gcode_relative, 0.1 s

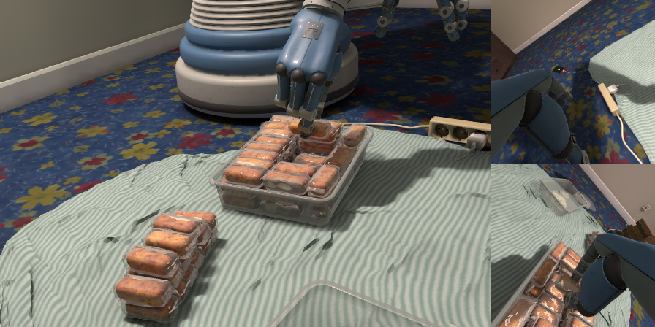R 382 -538 149, -18 6 -98, 6 -100 -7, 10, tips 27 50 197, 28 101 200, 11 70 108, -19 67 96. L 498 -96 241, 0 0 -100, -100 0 0, 154, tips 26 17 196, 37 -167 198, 7 -168 200, -22 -169 194. Camera 761 -1420 546, -47 76 -45, 87 48 -9

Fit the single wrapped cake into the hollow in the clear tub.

T1 G91 G1 X0.0 Y0.0 Z0.0 A0.0 B-0.2 C-0.2 S7.2
